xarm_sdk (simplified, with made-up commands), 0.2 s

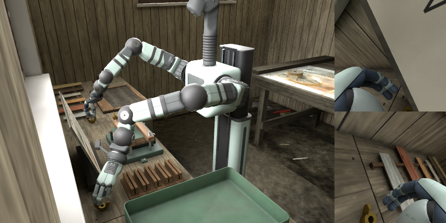R 578 -343 48, 1 0 -100, 45 -89 1, 34, tips 12 16 105, 20 62 105, 6 63 106, -9 34 55. L 677 328 48, 28 1 -96, -55 -82 -16, 33, tips 13 -17 104, 20 -63 105, 5 -63 105, -8 -34 55. Base. Camera 757 994 611, -40 -83 -40, -90 44 -3
right.set_servo_cartesian([577.7, -343.4, 47.9, 179.7, -0.2, 26.7])
right.set_gripper_position(357)
right.move_thumb(12.2, 16.1, 104.5)
right.move_index(19.7, 62.4, 105.1)
right.move_middle(5.7, 62.5, 105.5)
right.move_ring(-8.6, 33.7, 55.1)
left.set_servo_cartesian([677.4, 327.6, 48.1, -170.3, -13.1, -35.9])
left.set_gripper_position(351)
left.move_thumb(12.7, -16.7, 104.0)
left.move_index(20.0, -62.5, 105.4)
left.move_middle(5.1, -62.6, 105.4)
left.move_ring(-8.4, -33.9, 55.3)
base.move(0.0, 0.0, 0.0)

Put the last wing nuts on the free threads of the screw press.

right.set_servo_cartesian([578.7, -343.3, 34.3, 179.7, -0.2, 26.2])
right.move_thumb(12.2, 15.4, 104.6)
right.move_index(19.7, 61.8, 105.1)
right.move_ring(-8.6, 33.7, 54.9)
left.set_servo_cartesian([677.6, 327.6, 34.3, -170.7, -13.5, -33.3])
left.set_gripper_position(354)
left.move_thumb(12.8, -16.4, 104.1)
left.move_ring(-8.4, -34.0, 54.9)
